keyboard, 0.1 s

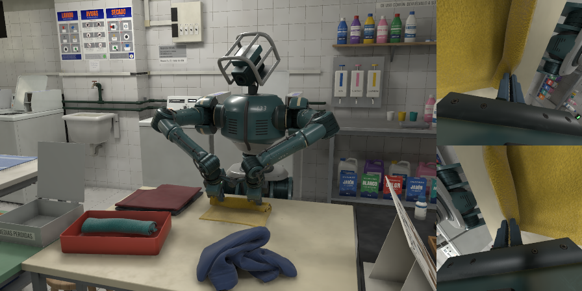R 3 527 1434, 20 81 56, -26 59 -77, 6. L 147 529 1388, 17 81 56, 24 -58 78, 4. Base. Camera 1397, 0 22 98, 100 2 0

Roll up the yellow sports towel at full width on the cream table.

R> a1 f3 s5 i1 x2 L> a1 f3 s5 i1 x4
